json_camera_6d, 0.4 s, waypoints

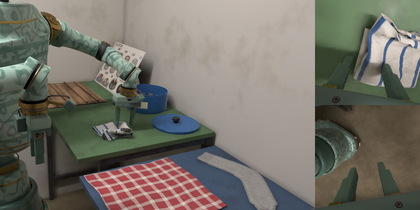R -310 129 802, -7 94 32, 56 30 -77, 36. L -139 72 1302, -14 95 28, -88 1 -48, 53. Base. Camera 537, 7 -94 -32
{"right": {"position": [-0.310, 0.129, 0.802], "rotation": [0.823, -0.129, 0.553, 0.563, 0.305, -0.768], "gripper": 0.036}, "left": {"position": [-0.139, 0.072, 1.302], "rotation": [0.453, 0.318, -0.833, -0.880, 0.009, -0.475], "gripper": 0.053}, "base": [0.000, 0.000, 0.000]}

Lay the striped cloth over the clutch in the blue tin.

{"right": {"position": [-0.310, 0.129, 0.802], "rotation": [0.823, -0.129, 0.553, 0.563, 0.305, -0.768], "gripper": 0.036}, "left": {"position": [-0.141, 0.099, 1.311], "rotation": [0.452, 0.318, -0.833, -0.881, 0.011, -0.474], "gripper": 0.041}, "base": [0.000, 0.000, 0.000]}
